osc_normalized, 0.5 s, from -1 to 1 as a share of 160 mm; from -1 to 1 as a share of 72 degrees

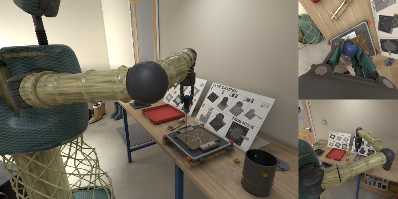R 759 -26 249, -1 1 -100, 93 -36 -1, 31. Base. Camera 522 -894 568, 3 94 -33, 100 -5 -6

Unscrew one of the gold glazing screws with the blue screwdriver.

[-0.002, -0.001, 0.007, 0.003, -0.002, 0.778, 0.61, 0.000, 0.000, 0.000]
